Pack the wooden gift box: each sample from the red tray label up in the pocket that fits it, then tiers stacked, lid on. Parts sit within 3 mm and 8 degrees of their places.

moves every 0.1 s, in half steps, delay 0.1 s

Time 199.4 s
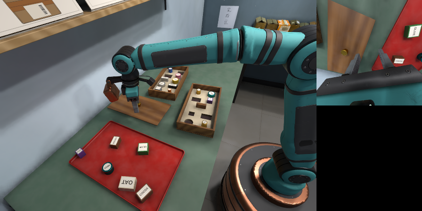C541 R467619375501600500512500401053

R450498373500480502500
R450498371500480502500
R450500373498482500500
R449498373498482500500
R450498375498484500500
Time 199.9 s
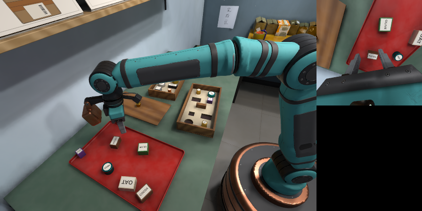C541 R455619347501600500526500403053

R451506375499486502500
R453514379499490502500
R460530395
R469538418
R481540451
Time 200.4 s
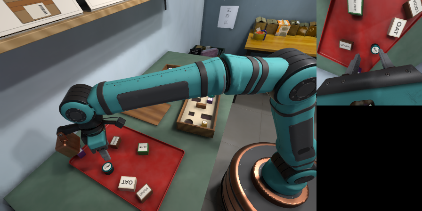C541 R445624322500600501533501406053

R491532476
R499518491
hold
hold
hold
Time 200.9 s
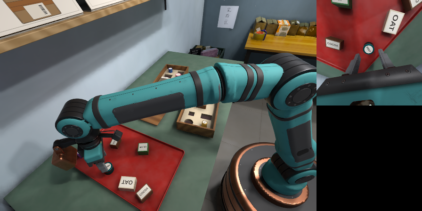C541 R444628318500600500533500406053

R501498503
hold
hold
R502498505
hold
R502498505
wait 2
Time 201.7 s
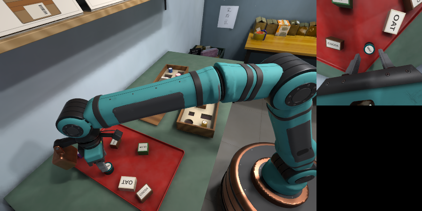C541 R443629319500600500533500406053

R501516503
R501534503
R502550501
R502548501
R504536501
R504522501
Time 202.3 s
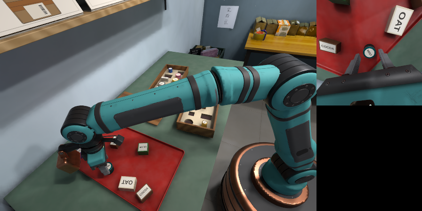C541 R443637319500600500533500406053

R504508501
R502502501
hold
R501498503500500500460
R502496501500500500460
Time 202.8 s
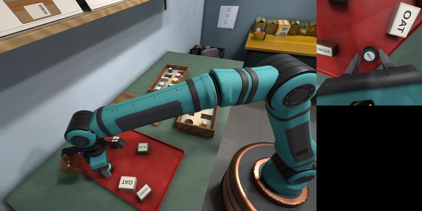C541 R443640319500600500533500406053

R504496501500500500460
R502496501500500500490
R502494501500500500490
R501484503500500500490
R502468501
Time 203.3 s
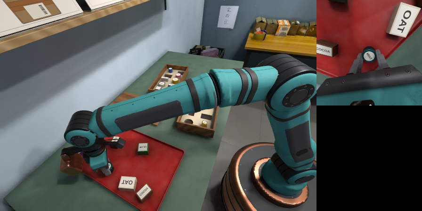C541 R443639319500600500533500406038

R504442501
R505418504
R521408514
R540412526
R568428543498498499500
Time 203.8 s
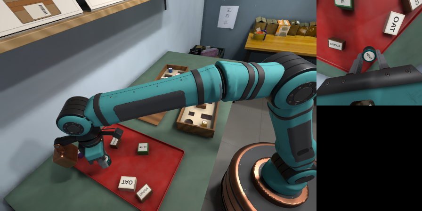C541 R446624321500600500533500406038

R590444557
R606464567500498500500
R613478570500498500500
R615488571500496500500
R615494571
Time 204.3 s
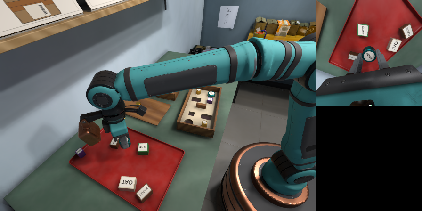C541 R468616334500600499535500406038

R615496570500496500500
R614496571
R614496571503496499500
R614496570
R614498571
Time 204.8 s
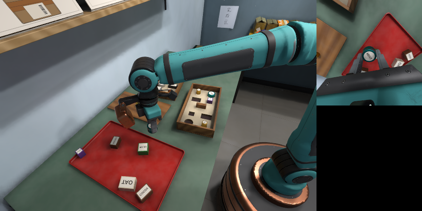C541 R493616350500600500537500407038

R614498570500498500500
R614498570500496500500
R612498569
R604506562
R590514555
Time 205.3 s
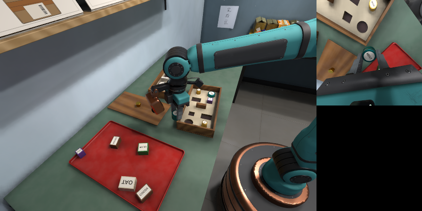C541 R518616365499600499539500408038

R569524542
R550528530
R532528518
R518524510
R507518503
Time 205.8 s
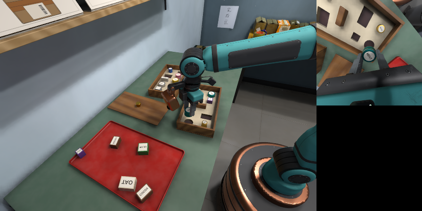C541 R528622372500600500539500408038

R504514502500498500500
hold
hold
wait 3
R502498496
hold
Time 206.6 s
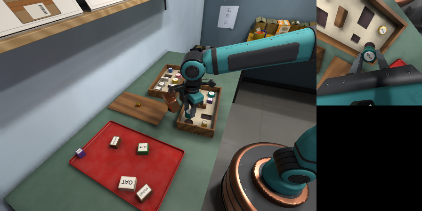C541 R529624372500600500540500408038

hold
hold
R503518499
R503538499
R501550498
R500544500
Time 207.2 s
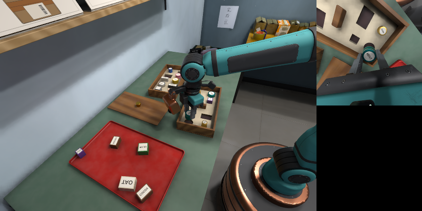C541 R529629372500600500540500408038

R502530501
R503518499
R503512499
R501510498
hold
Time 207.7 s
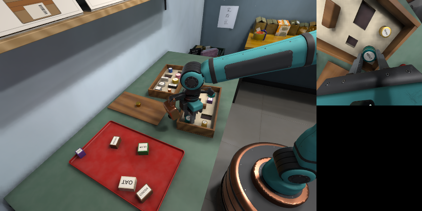C541 R529635372500600500540500408038

hold
hold
R502504501
R502510501
R502510501
R503506499500500500510
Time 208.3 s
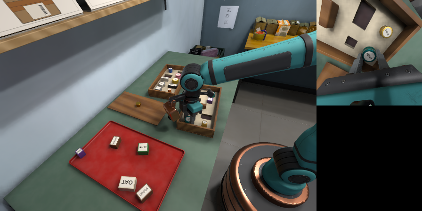C541 R529637372500600500540500408038

R503500499500500500507
hold
hold
hold
R500488500
R500472500
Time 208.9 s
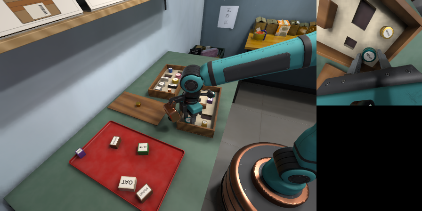C541 R529638372500600500540500408045

R503450499
R500434496
R486426481500504500500
R468428464500508500500
R445442440500512500500
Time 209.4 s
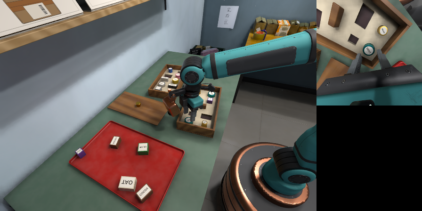C541 R527626370500600500539500408045

R428460421500516500500
R417478410500520500500
R415490406500522500500
R413496405500524500500
R413498403499524502500
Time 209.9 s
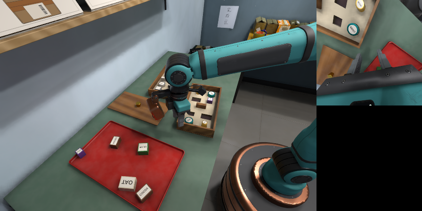C541 R510619353501600501526500403045

R412498404498524501500
R413498405498524502500
R414498405498526500500
R413500404500524502500
R414500406500524502500
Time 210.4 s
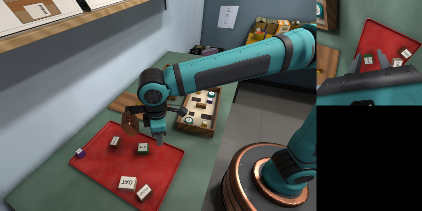C541 R491619331501600500507500400045

R414500406500522502500
R415506407498520500500
R418518410498518500500
R430530424
R445538440
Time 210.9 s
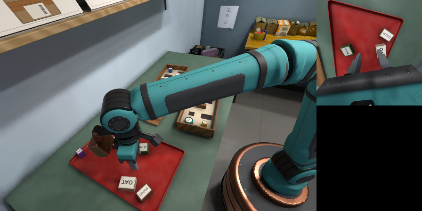C541 R471621310501600500491500400045

R468538463
R484532482
R498518496
R500506500
hold
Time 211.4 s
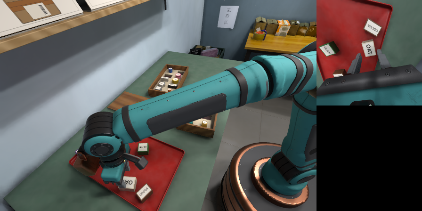C541 R465628304500600500490500401045

hold
hold
hold
R502496504
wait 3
R502516502
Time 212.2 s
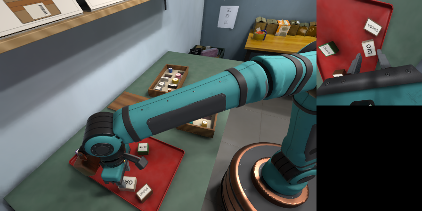C541 R465628304500600500490500401045

R504536502
R502550502
R502548502
R502536502
R502524502
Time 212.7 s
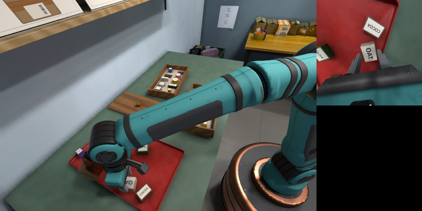C541 R465638304500600500490500401045

hold
hold
hold
R502496500500502500460
R502498500500502500460
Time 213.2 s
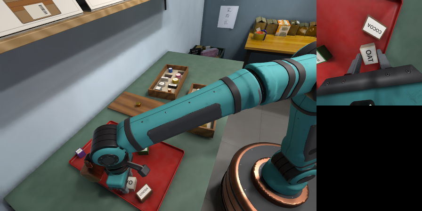C541 R465639304500600500490500401039

R502498500500500500461
hold
R502490502
R502478502
R502456502
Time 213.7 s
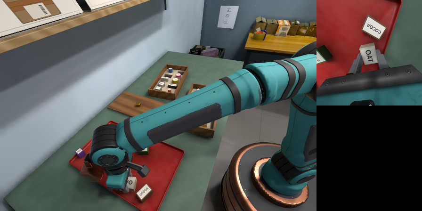C541 R465638304500600500490500401039

R502430502
R505412512
R509408531500502500500
R517418563
R524434592500504500500
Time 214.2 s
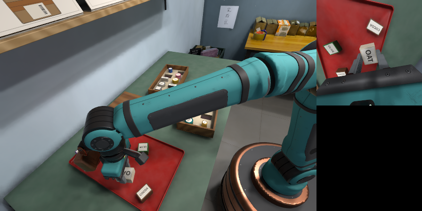C541 R466622309500600500489500401039

R531452613500504500500
R533472625500506500500
R534484629500506500500
R534494629502506500500
R535496628502506500500
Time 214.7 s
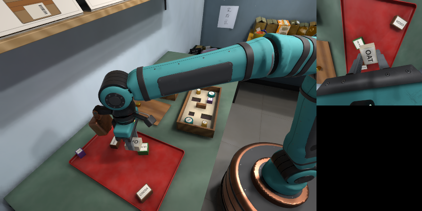C541 R473616335500600499485499401039

R534498628502506500500
R534498630500506500500
R533496630502506500500
R534496630502506500500
R535498628502506500500
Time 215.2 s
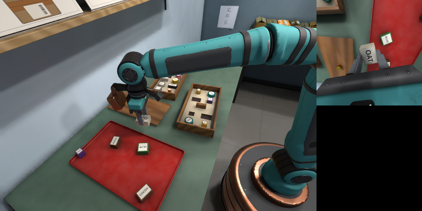C541 R480616364500600499480500402039

R534498628500508500500
R534498630502508500500
R533498630502508500500
R533498630502506500500
R534498627502506501500
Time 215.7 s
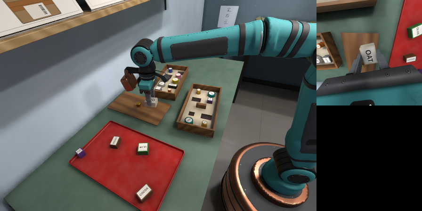C541 R487616392500600499475499403039

R534498628502506501500
R535498627502506499500
R532498628500506500500
R533498628500506500500
R532496626502508499500
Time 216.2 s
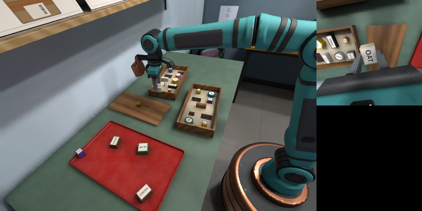C541 R494616421500600499470499405039

R533496626502508499500
R533498626502506499500
R533498626502506499500
R534496626
R533498626502504499500
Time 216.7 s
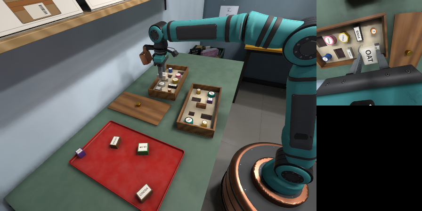C541 R501616449500600499465500406039

R534500626500504500500
R530506619
R528514607
R523524586
R519528564
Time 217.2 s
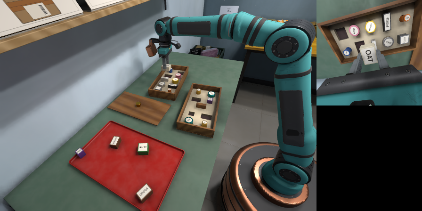C541 R508618475500600499464499407039

R512530541
R508526520
R503522507
R503516501
R502510499
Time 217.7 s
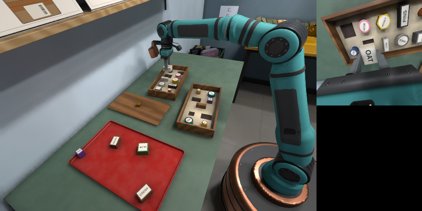C541 R509625481500600499464499407039

hold
hold
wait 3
R500496496
R500496494
hold
